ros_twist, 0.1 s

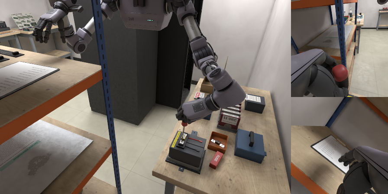R 536 -223 543, 26 -1 -97, 96 5 26, 96, tips 15 -12 123, 26 105 124, 5 106 125, -16 106 122, -40 102 103. L 493 392 275, -41 -25 -88, -52 85 0, 25, tips 16 -27 124, 22 -67 125, 5 -66 125, -12 -43 56, -28 -41 51. Base. Camera 1144 476 755, -79 -33 -52, -39 92 0

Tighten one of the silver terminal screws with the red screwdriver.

right_twist: {linear: {x: 0.000, y: 0.000, z: 0.000}, angular: {x: 0.00, y: 0.00, z: 0.00}}
right_gripper: {position: 0.096}
right_thumb: {thumb_x: 0.000, thumb_y: 0.000, thumb_z: 0.000}
right_index: {index_x: 0.000, index_y: 0.000, index_z: 0.000}
right_middle: {middle_x: 0.000, middle_y: 0.000, middle_z: 0.000}
right_ring: {ring_x: 0.000, ring_y: 0.000, ring_z: 0.000}
right_little: {little_x: 0.000, little_y: 0.000, little_z: 0.000}
left_twist: {linear: {x: -0.004, y: 0.011, z: 0.040}, angular: {x: 0.00, y: 0.00, z: 1.57}}
left_gripper: {position: 0.010}
left_thumb: {thumb_x: 0.000, thumb_y: 0.000, thumb_z: 0.000}
left_index: {index_x: 0.000, index_y: 0.000, index_z: 0.000}
left_middle: {middle_x: 0.000, middle_y: 0.000, middle_z: 0.000}
left_ring: {ring_x: 0.000, ring_y: 0.000, ring_z: 0.000}
left_little: {little_x: 0.000, little_y: 0.000, little_z: 0.000}
cmd_vel: {linear: {x: 0.000, y: 0.000}, angular: {z: 0.00}}
